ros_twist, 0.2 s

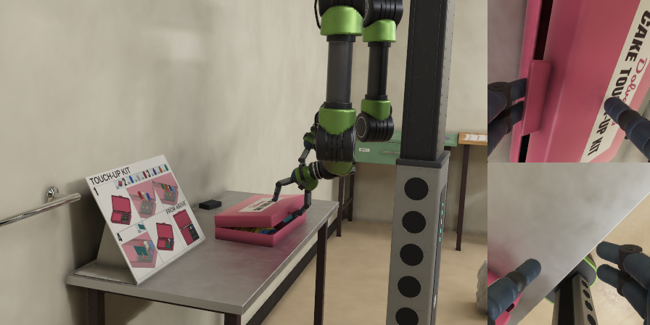R 336 -421 1003, -1 -1 -100, -64 -77 1, 50, tips 0 -34 145, 12 33 147, -12 33 146. L 317 -66 947, 53 1 -85, 84 15 53, 66, tips 0 42 145, 12 -40 147, -12 -42 147. Base. Camera -325 1736 1418, 40 -90 -17, -91 -41 2

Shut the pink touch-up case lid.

right_twist: {linear: {x: 0.000, y: 0.000, z: 0.000}, angular: {x: 0.00, y: 0.00, z: 0.00}}
right_gripper: {position: 0.050}
right_thumb: {thumb_x: 0.000, thumb_y: 0.000, thumb_z: 0.000}
right_index: {index_x: 0.000, index_y: 0.000, index_z: 0.000}
right_middle: {middle_x: 0.000, middle_y: 0.000, middle_z: 0.000}
left_twist: {linear: {x: -0.004, y: 0.000, z: -0.060}, angular: {x: 0.00, y: 0.00, z: 0.00}}
left_gripper: {position: 0.065}
left_thumb: {thumb_x: 0.000, thumb_y: 0.000, thumb_z: 0.000}
left_index: {index_x: 0.000, index_y: 0.000, index_z: 0.000}
left_middle: {middle_x: 0.000, middle_y: 0.000, middle_z: 0.000}
cmd_vel: {linear: {x: 0.000, y: 0.000}, angular: {z: 0.00}}
